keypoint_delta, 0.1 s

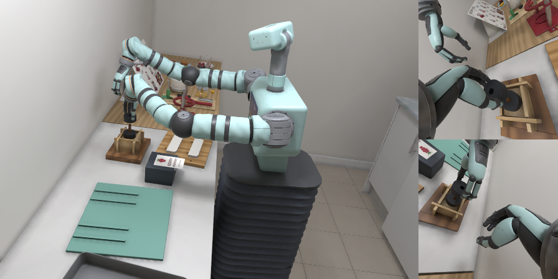R -313 623 1468, 2 99 14, -48 13 -87, 24, tips 13 21 105, 18 58 105, 4 57 105. L -250 673 1343, 1 100 0, 47 0 -88, 45, tips 16 -13 106, 18 -71 106, 3 -71 107. Base. Camera 1710, 6 48 87, 99 -13 0

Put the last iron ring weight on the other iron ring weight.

R500500500503499504498500496t500500500i500500500m500500500 L500504498493500513507499486t500480497i499509499m501510499 B500500500
